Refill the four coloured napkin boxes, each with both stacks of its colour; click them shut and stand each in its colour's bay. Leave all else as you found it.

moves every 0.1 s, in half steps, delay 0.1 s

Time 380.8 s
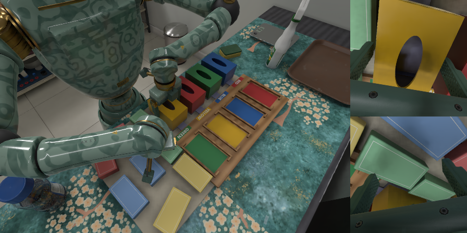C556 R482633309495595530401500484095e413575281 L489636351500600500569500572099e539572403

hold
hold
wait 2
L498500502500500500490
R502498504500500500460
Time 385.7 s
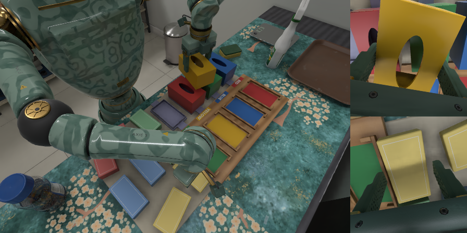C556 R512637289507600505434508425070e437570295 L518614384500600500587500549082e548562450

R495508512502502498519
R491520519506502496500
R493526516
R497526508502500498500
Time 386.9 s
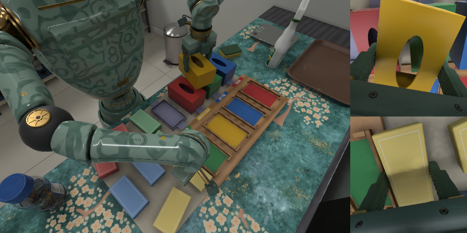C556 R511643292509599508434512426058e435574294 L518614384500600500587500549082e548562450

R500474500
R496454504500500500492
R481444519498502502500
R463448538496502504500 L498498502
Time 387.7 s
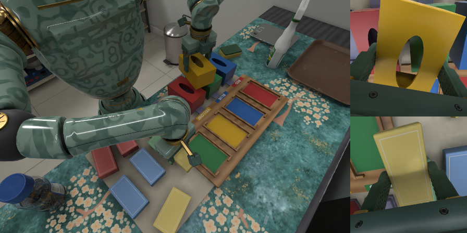C556 R498630306506600504432507427056e425567286 L518614384500600500587500549082e547562450

R427498577496500506500
R431502574496502506500
R448512557498502506500
R465520538500500506500
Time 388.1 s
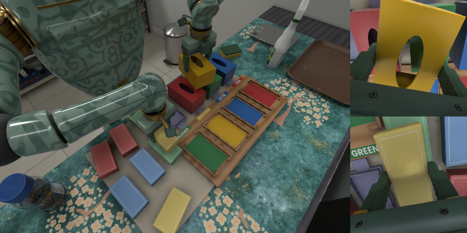C556 R483631322502600500431502427056e421566284 L518614384500600500587500549082e547562450

R483514519
hold
hold
hold
R508502529
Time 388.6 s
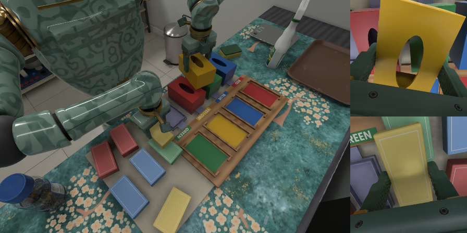C556 R480633325500600500431500427056e421568284 L518614384500600500587500549082e547562450

R518504557
R527506582
R530508596500502500500
R526508588
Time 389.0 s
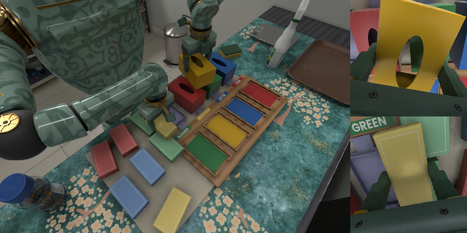C556 R483634334500600500431500427056e429570289 L518614384500600500587500549082e547561450

R521508568
R513512543
R507514522
R501516510
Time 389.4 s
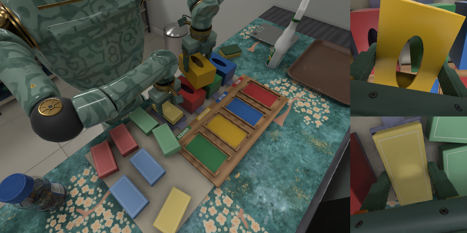C556 R489637352499600500431500428056e440573298 L518614384500600500587500549082e547562450

R498520504
R498520500
R500518498500500498523
R500512500
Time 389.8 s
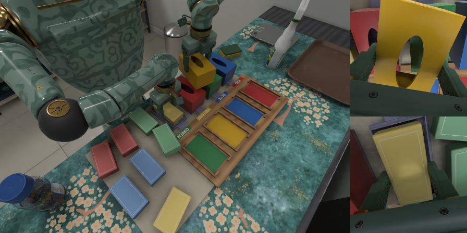C556 R489641353500600500431500428056e440576299 L518614384500600500587500549082e547562450

hold
hold
R498494500
R498472500
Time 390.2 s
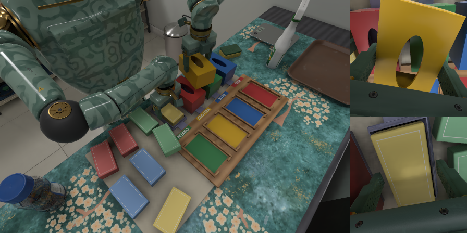C556 R489643353501600500431501428079e440577299 L518614384500600500587500549082e547562450

R500446498500502500510
R503428484498516500500
R500428464496532500500
R503456432496538500500
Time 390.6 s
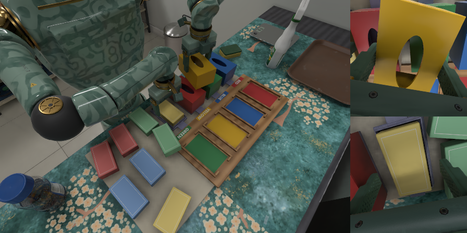C556 R489632351501600500427500431089e440570298 L518614384500600500587500549082e547562450

R506490406496540500500
R507506394496540500500
R505508394494540500500
R505508396494540500500
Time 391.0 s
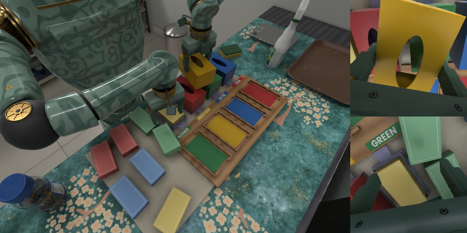C556 R490627333500600497410499456089e432567291 L518614384500600500587500549082e547562450

R505508394494538500500
R505508394494538500500
R505508394494540500500
R505508396494540500500
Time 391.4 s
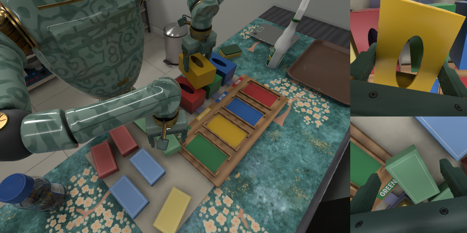C556 R491629312499600493402498481089e425567286 L518614384500600500587500549082e547562450

R505508396494540500500
R507516398494540498500
R507522398494538498500
R505528400494538500500
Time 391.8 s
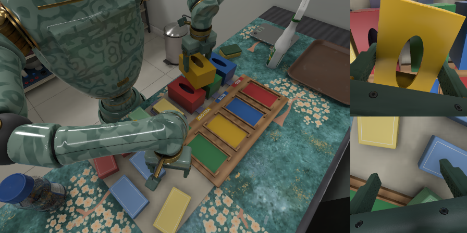C556 R493632286497599490401498517089e423568285 L518614384500600500587500549082e547562450

R504528404494538500500
R505522422496530498500
R504516444496522498500
R504508472496512500500
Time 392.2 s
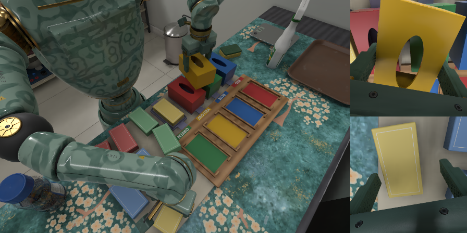C556 R494638265494599489410499543089e427572288 L518614384500600500587500549082e547562450

R502502494
hold
hold
R507510513
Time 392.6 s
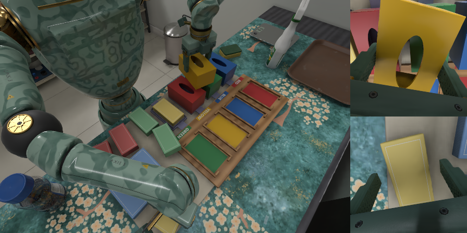C556 R494639261493599488412500548089e430573290 L518614384500600500587500549082e547562450

R513522521
R509530517
R502528506500500500463
R498518500
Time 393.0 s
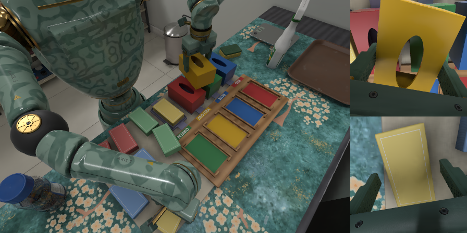C556 R496642264493599488412500547089e431575292 L518614384500600500587500549082e547562450

hold
hold
R500498500
R500478500
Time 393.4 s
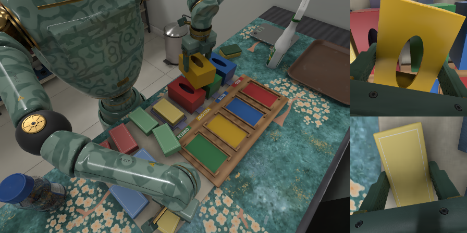C556 R496645264493599488412500548057e432576292 L518614384500600500587500549082e547562450

R500454504500498498491
R492440526500486498500
R487442551500472500500
R479456571500458500504
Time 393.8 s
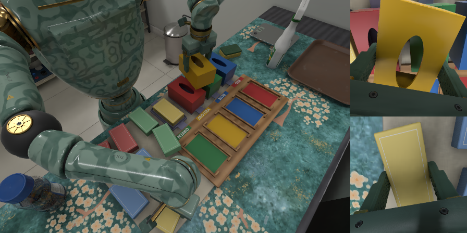C556 R496637266495599487410501543055e428572289 L518614384500600500587500549082e547562450

R476472583502450502500
R474484588502446502500
R476490591502444500500
R476492593500444500500
